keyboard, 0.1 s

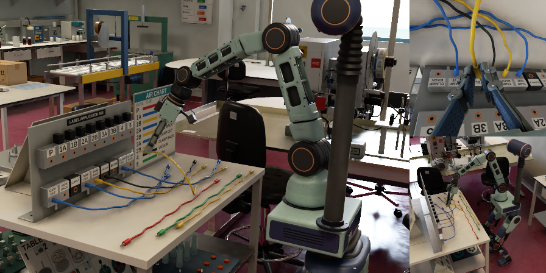R -175 504 1724, -46 89 2, -4 0 -100, 13. Base. Camera 678, 1 26 97, 100 -3 0

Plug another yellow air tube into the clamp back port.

> d2 f15 w19 e4 x13
